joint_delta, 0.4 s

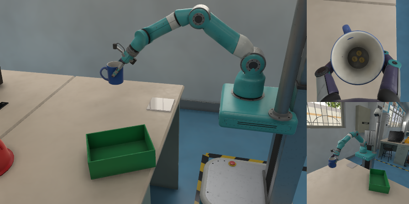R joints -1 46 73 10 24 62, 689 33 889, 65 11 -75, 17 -99 1, 69, tips 0 -42 122, 10 41 123, -10 42 123. Torso joints 461. Camera 169 1207 1429, 24 -84 -49, -97 -26 -3

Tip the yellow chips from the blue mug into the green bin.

R427423615732460253485t500533493i500473496m500473496
